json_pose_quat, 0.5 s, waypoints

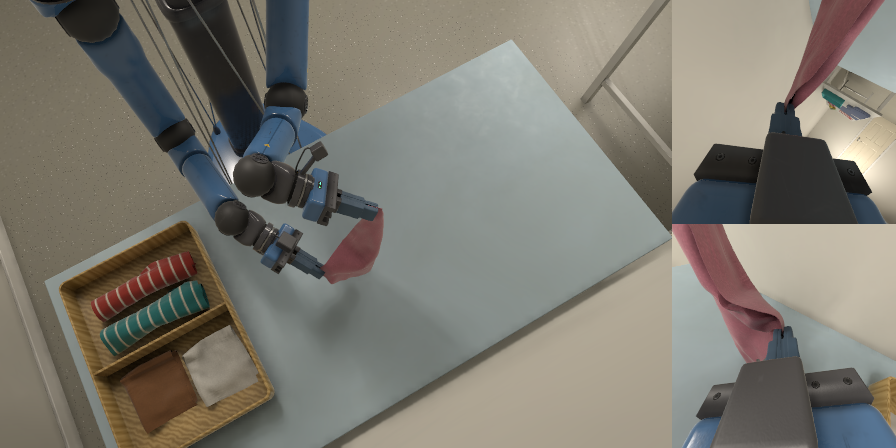R 665 -57 203, 82 50 -29, 57 -76 30, 2. L 660 71 407, 62 71 -33, -77 48 -43, 2. Base. Camera 932 -107 1318, -29 12 -95, 49 87 -4
{"right": {"position": [0.665, -0.057, 0.203], "rotation": [0.069, -0.727, -0.338, -0.593], "gripper": 0.002}, "left": {"position": [0.660, 0.071, 0.407], "rotation": [0.570, -0.500, 0.643, 0.110], "gripper": 0.002}, "base": [0.000, 0.000, 0.000]}

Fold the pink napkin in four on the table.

{"right": {"position": [0.695, -0.025, 0.177], "rotation": [0.165, -0.716, -0.244, -0.632], "gripper": 0.005}, "left": {"position": [0.678, 0.064, 0.422], "rotation": [0.607, -0.451, 0.622, 0.203], "gripper": 0.000}}
